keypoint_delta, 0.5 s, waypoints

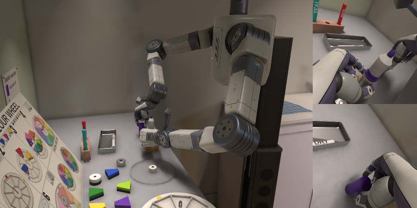R -77 502 1243, 0 100 0, -69 0 73, 23, tips 15 21 124, 16 73 125, 6 44 74, -10 40 66, -21 39 60. L -26 492 1109, 13 44 89, 99 0 -14, 12, tips 15 -29 124, 15 -67 125, 7 -45 63, -11 -43 56, -22 -42 51. Camera 568, 0 30 95, 100 0 0

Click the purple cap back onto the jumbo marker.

R500509500496501502502501495t500504501i499495501m500500500r501499499l501500500 L500500499489499502512499498t506463483i509544476m500501500r501500500l500500500
